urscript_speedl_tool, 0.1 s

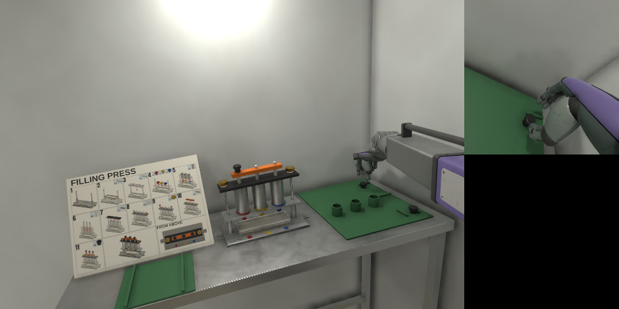R 461 448 938, 2 99 17, 9 -17 98, 39, tips 15 21 122, 24 74 123, 7 74 123, -9 32 78, -18 32 70. Base. Camera 1366, -4 29 96, 99 14 0

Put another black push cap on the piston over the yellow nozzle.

speedl(in_tool([0.003, -0.013, 0.073, 0.00, 0.00, 0.00]), a=5)
rq_move(151)
set_thumb([0.000, 0.000, 0.000])
set_index([0.000, 0.000, 0.000])
set_middle([0.000, 0.000, 0.000])
set_ring([0.000, 0.000, 0.000])
set_little([0.000, 0.000, 0.000])
set_base([0.000, 0.000, 0.00])
